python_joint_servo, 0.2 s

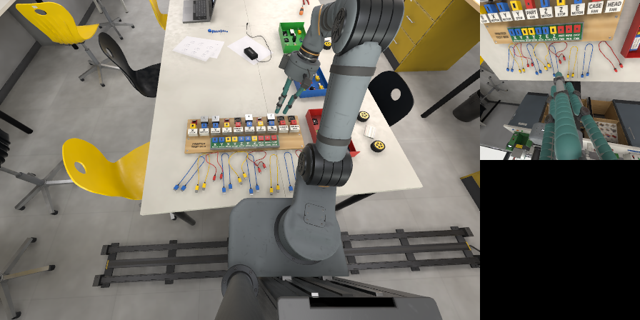R joints 16 -13 27 97 -9 83 -75, 522 7 334, -21 25 -95, 62 -71 -32, 25. Torso joints 844. Base. Head 0 63. Camera 3 168 908, 45 0 -89, 0 -100 0
arm.servo_j([0.287, -0.228, 0.465, 1.692, -0.164, 1.452, -1.310])
arm.gripper.move(0.025)
torso.move(0.844)
base.move(0.000, 0.000, 0.000)
head.move(-0.001, 1.101)

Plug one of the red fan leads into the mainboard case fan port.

arm.servo_j([0.291, -0.258, 0.533, 1.630, -0.205, 1.553, -1.470])
